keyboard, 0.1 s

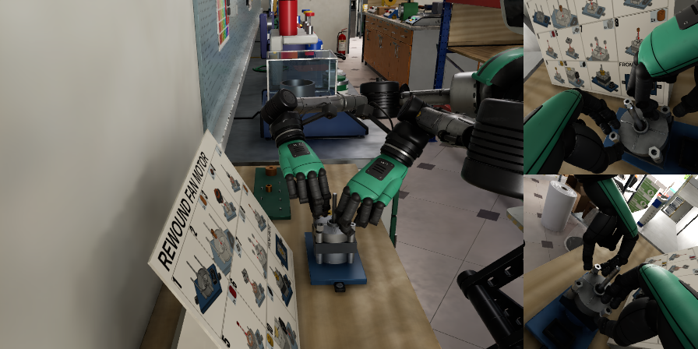R 95 408 791, 14 98 -15, 23 -18 -96, 17, tips 15 31 124, 24 63 126, 6 64 125, -10 40 66, -21 39 60. L 153 409 730, -15 98 15, 72 1 69, 18, tips 15 -30 124, 24 -63 125, 6 -64 125, -10 -40 66, -22 -39 59. Base. Camera 1363, -1 39 92, 100 3 0

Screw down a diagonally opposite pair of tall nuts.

R> x5 thumb 0 5 0 index 0 -6 0 middle 0 -4 0 L> d1 s1 x5 thumb 0 -4 0 index 0 4 0 middle 0 5 0
